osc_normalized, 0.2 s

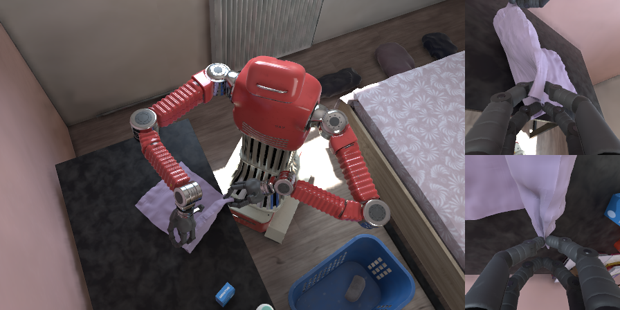R 678 -95 881, 43 1 -90, 31 94 16, 0, tips 18 -3 146, 18 12 147, -18 5 148, -18 -5 148. L 442 -11 864, 40 -76 -51, -53 -64 55, 0, tips 18 4 148, 18 -9 148, -18 -8 148, -18 7 148. Camera 992 244 2355, -43 -19 -88, -43 90 2

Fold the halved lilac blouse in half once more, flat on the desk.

[-0.043, -0.132, 0.054, 0.036, -0.017, 0.000, 1.00, 0.000, 0.000, 0.000, 0.000, 0.000, 0.000, 0.000, 0.000, 0.000, 0.000, 0.000, 0.000, -0.034, -0.117, 0.049, 0.132, -0.166, -0.113, 1.00, 0.000, 0.000, 0.000, 0.000, 0.000, 0.000, 0.000, 0.000, 0.000, 0.000, 0.000, 0.000]
